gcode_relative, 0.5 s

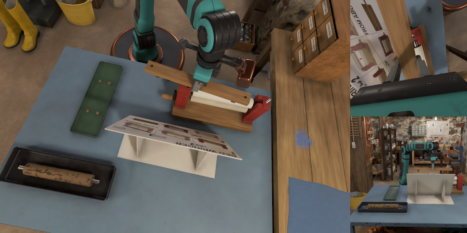R 599 390 259, 0 -1 -100, -100 6 0, 40. Camera 966 345 805, -38 0 -93, -25 96 10

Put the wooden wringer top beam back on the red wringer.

G91 G1 X10.9 Y28.5 Z-6.6 A0.2 B-0.1 C4.7 S29.5
